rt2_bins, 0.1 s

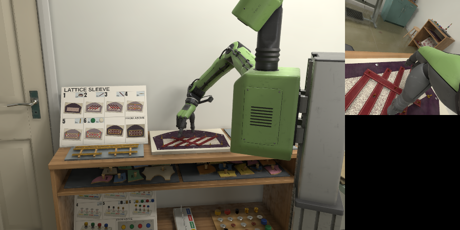R 427 -421 67, -1 10 -100, 26 96 9, 71, tips 15 -12 123, 15 105 124, 6 44 75, -10 40 66. Base. Camera -23 891 548, 35 -89 -27, -93 -37 0

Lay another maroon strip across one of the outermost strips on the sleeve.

0 127 120 128 128 127 124 122 128 130 127 128 125 128 128 128 128 128 128 128 128 128 128
